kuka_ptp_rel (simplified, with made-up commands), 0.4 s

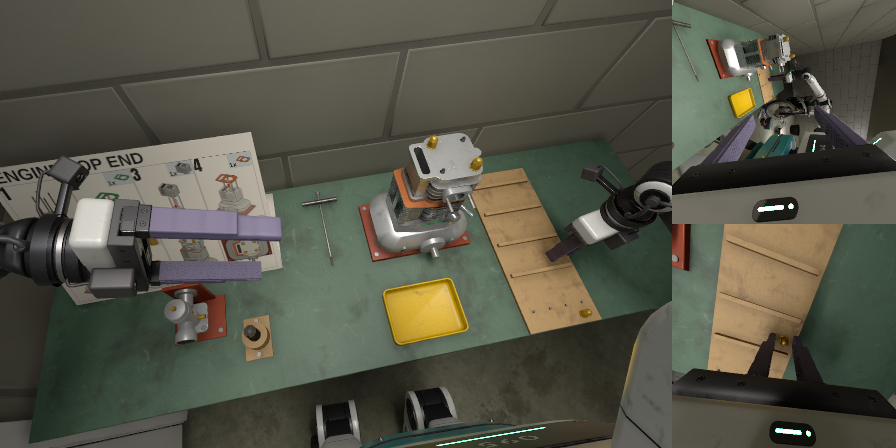R joints 105 72 -125 106 -91 69 20, 406 -395 24, -1 0 -100, 23 -97 0, 32. L joints 106 87 -97 112 -21 70 -162, 360 201 334, 0 -94 -34, 1 -34 94, 110. Torso joints 328. Base. Camera 204 136 708, 44 -7 -90, -14 -99 1

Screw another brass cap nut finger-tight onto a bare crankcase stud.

R: GRIP(0.0)
